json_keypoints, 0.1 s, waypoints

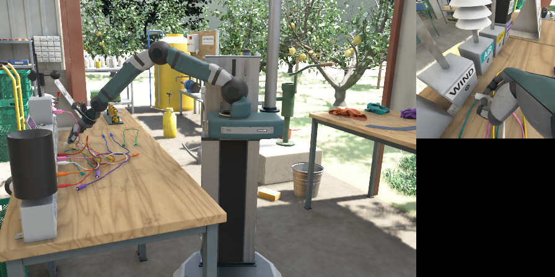R -31 -727 31, 50 -40 -77, -83 -46 -30, 2, tips 17 34 107, 18 56 110, 7 46 61. Base. Camera 1569 -142 482, -97 2 -25, 2 100 1
{"arm": {"points": [-91.0, -679.4, 123.8, -22.3, -722.0, 34.4, -40.5, -732.1, 27.9], "thumb": [17.3, 34.0, 106.8], "index": [18.3, 55.6, 109.7], "middle": [6.5, 45.9, 61.2]}, "base": [0.0, 0.0, 0.000]}

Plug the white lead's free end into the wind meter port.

{"arm": {"points": [-91.2, -676.6, 122.3, -22.7, -722.5, 34.5, -39.5, -731.2, 28.2], "thumb": [19.0, 46.8, 98.9], "index": [22.6, 39.0, 98.0], "middle": [6.5, 45.9, 60.9]}, "base": [0.0, 0.0, -0.001]}
